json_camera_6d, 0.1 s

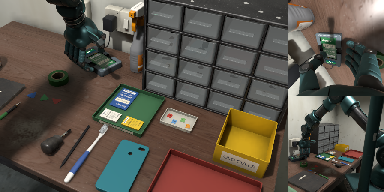R -166 -128 984, 17 56 81, -69 66 -31, 55, tips 0 -37 144, 35 35 147, 12 36 146, -12 36 146, -35 36 146. Camera 598, 2 -76 -65
{"arm": {"position": [-0.166, -0.128, 0.984], "rotation": [0.706, 0.507, -0.495, -0.688, 0.655, -0.312], "gripper": 0.055, "thumb": [0.000, -0.037, 0.144], "index": [0.035, 0.035, 0.147], "middle": [0.012, 0.036, 0.146], "ring": [-0.012, 0.036, 0.146], "little": [-0.035, 0.036, 0.146]}}

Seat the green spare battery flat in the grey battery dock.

{"arm": {"position": [-0.174, -0.141, 0.948], "rotation": [0.709, 0.539, -0.455, -0.693, 0.653, -0.306], "gripper": 0.055, "thumb": [0.000, -0.038, 0.144], "index": [0.035, 0.035, 0.147], "middle": [0.012, 0.035, 0.146], "ring": [-0.012, 0.036, 0.146], "little": [-0.035, 0.035, 0.146]}}
